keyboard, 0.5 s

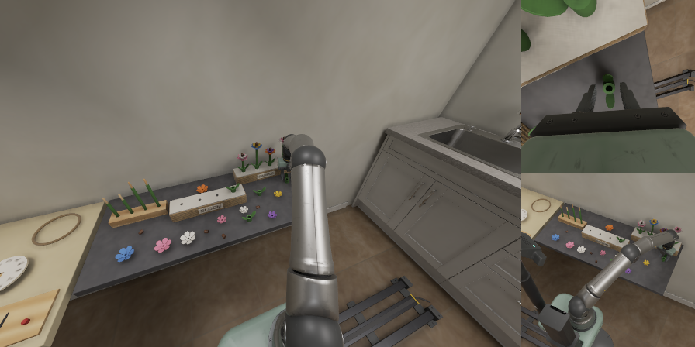R 147 632 742, 0 100 0, 100 0 6, 43. Base. Camera 666, 0 63 78, 100 0 0

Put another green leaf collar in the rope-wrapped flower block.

> f14
